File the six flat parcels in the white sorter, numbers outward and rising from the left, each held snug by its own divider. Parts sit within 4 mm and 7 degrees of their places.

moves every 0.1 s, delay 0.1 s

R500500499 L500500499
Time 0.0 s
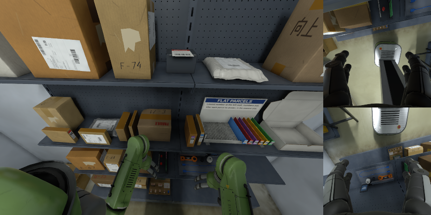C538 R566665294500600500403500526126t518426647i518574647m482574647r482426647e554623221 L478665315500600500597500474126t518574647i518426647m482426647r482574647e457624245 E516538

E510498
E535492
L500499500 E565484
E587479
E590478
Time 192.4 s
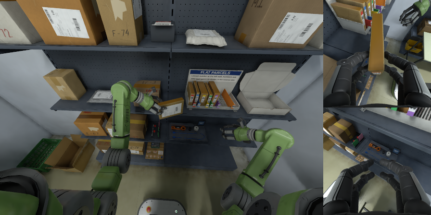C545 R602646346466572560587500550012t518486646i518514646m482514647r482486647e571624256 L503614366571566524532500405027t518520647i518478646m482478646r482522646e457621290 E503545

L506501511500484501500
L507502513500482501500
L508503513500481500500
L508503513500481500500
L509502514500481501500
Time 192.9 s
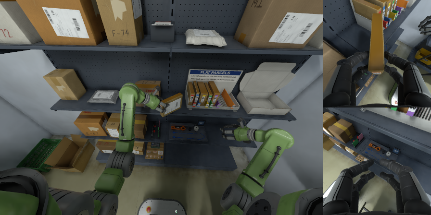C545 R602646346466572560587500550012t518486646i518514646m482514647r482486647e571624256 L507616373560567544559500419027t518520647i518478646m482478646r482522646e462624288 E503545

L509502514500480501500
L508502513500480501500
L508502514500481501500
L509503514500481500500
L509503514500481500500
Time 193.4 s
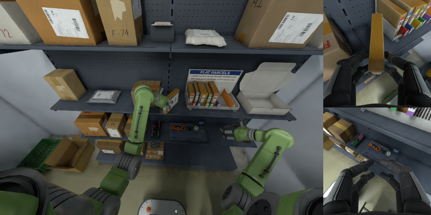C545 R602646346466572560587500550012t518486646i518514646m482514647r482486647e571624256 L512618383537569562585500448027t518520647i518478646m482478646r482522646e470624288 E503545

L509502514500481501500
L509502514499480501500
L508502514499480500500
L508502514500482500500
L507503512500484501500
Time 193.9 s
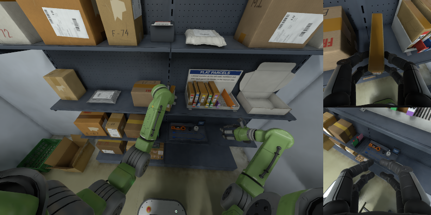C545 R602646346466572560587500550012t518486646i518514646m482514647r482486647e571624256 L516620391515571569597501478027t518520647i518478646m482478646r482522646e479619292 E503545

L505501508500488501500
L503500505500492500500
hold
L499498499501499500500
hold
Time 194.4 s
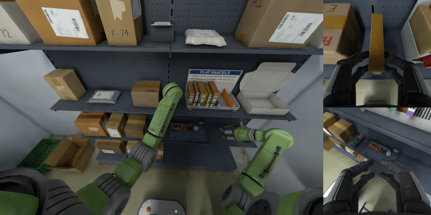C545 R602646346466572560587500550012t518486646i518514646m482514647r482486647e571624256 L518621395504572570600502493027t518520647i518478646m482478646r482522646e483616294 E503545

hold
hold
hold
L498499499
L497499500
hold
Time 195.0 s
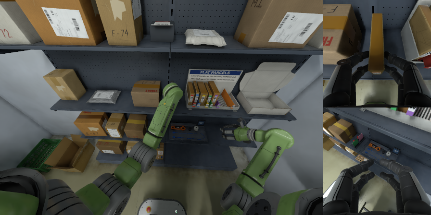C545 R602646346466572560587500550012t518486646i518514646m482514647r482486647e571624256 L518621395503571570600502493027t518520647i518478646m482478646r482522646e483617294 E503545

hold
hold
L498505498500499500500
L498511497
L499511497i500513495m500511497
L499507499t500493498i500510497m500508498r500493498
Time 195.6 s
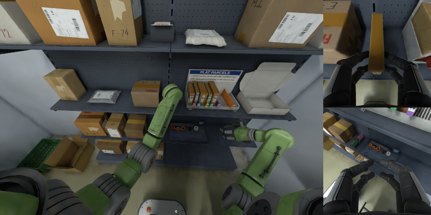C545 R602646346466572560587500550012t518486646i518514646m482514647r482486647e571624256 L517625395503572570600502494027t518520647i518478646m482478646r482522646e482618293 E503545

L498504499t500498499i500503499m500503499r500497499
Lt500501500i500499500m500499500r500501500
Lt500501500i500498500m500499500r500501500
Lt500501500i500498500m500498500r500502500
Lt500502500i500498500m500498500r500502500
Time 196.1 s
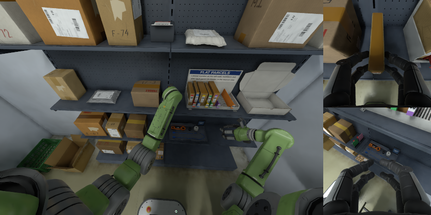C545 R602646346466572560587500550012t518486646i518514646m482514647r482486647e571624256 L517626395503571570600502494031t518522647i518476646m482477647r482523646e482619292 E503545

Lt500507500i500495500m500495500r500505500
Lt500509499i500492500m500492500r500509500
Li500494500r500506500
Li500497500r500504500
Lt500501500
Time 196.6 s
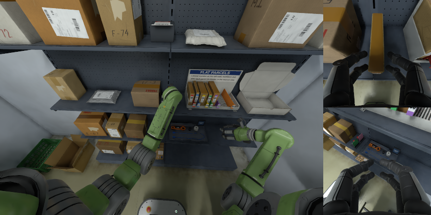C545 R602646346466572560587500550012t518486646i518514646m482514647r482486647e571624256 L517626395503571570600502494048t518532646i518468647m482468647r482532646e482619292 E503545

hold
hold
R491495505500501500500t500494500i500506500m500506500r500494500 L499491491
R482490512500502500500t500489500i500512500m500512500r500489500e498498502 L498483483t500498500i500501500m500502500r500499500e502502497
R473485519500504500500t500485500i500516500m500516500r500484500e493497504 L494480478501501500500t500497500i500505499m500506499r500495500
R467481524500505501500r500488500e492498507 L488483477500503500500t500499500i500501500m500502500r500499500
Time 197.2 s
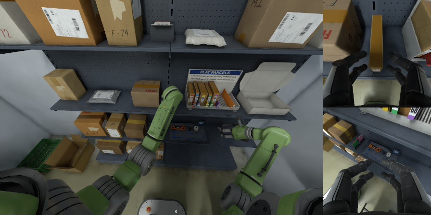C545 R598643349467572561588500548028t518477647i518521646m482521647r482479647e568623257 L517621391503571570600502494047t518531646i518469647m482469647r482531646e482619290 E503545

R462478526500505501500 L479488480500506500500
R459479526500506501500 L469497484501508499500m500498500
R456480526502507501500 L458505487501512499500
R455481524502508501500 L449510489501515499500
R454481521503508500500 L444512490501517498500
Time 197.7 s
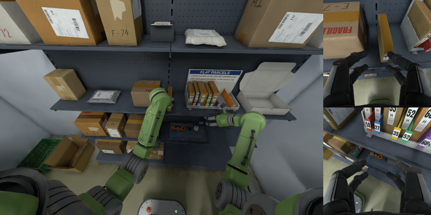C545 R574632365474571565593501536045t518469647i518531646m482531647r482469647e563622261 L499620381517569570597501475045t518531646i518470647m482470646r482531646e469627283 E503545

R453482518504509500500 L444513490502517498500
R451484516505510501500e491500500 L448513490502516499500e469513489
R450485514506510501500 L454512491501514500500
R450487511507510501500 L465508493501511500500
R450487510508510501500 L476505495500508500500
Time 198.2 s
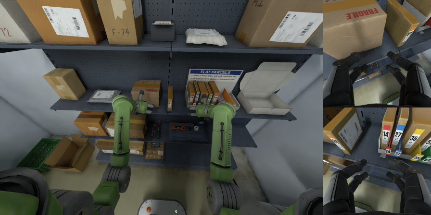C545 R552624374485566574598500520045t518469646i518531646m482531647r482469647e555621261 L476625377536567565587500451045t518531646i518470647m482469646r482531646e454632276 E503545

R450489508508511501500 L489503497500504500500
R449490506509511501500
R453491504508510500500
R458493502507509500500
R468494501506507500500 L500499499
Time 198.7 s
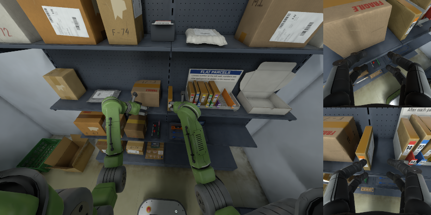C545 R525618378500555584600500500045t518469646i518531646m482531647r482469647e546622262 L472626376540567563585500447045t518531646i518470647m482469646r482531646e453632276 E503545

R478495501505504500500
R490498500
R498499499
R501500498500500501500
hold
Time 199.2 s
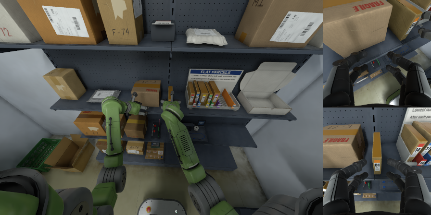C545 R517617379504550587600500495045t518469646i518531646m482531647r482469647e543622263 L472626376540567563585500447045t518531646i518470647m482469646r482531646e453632276 E503545

R501499499
hold
hold
L501500499
hold
L502499498
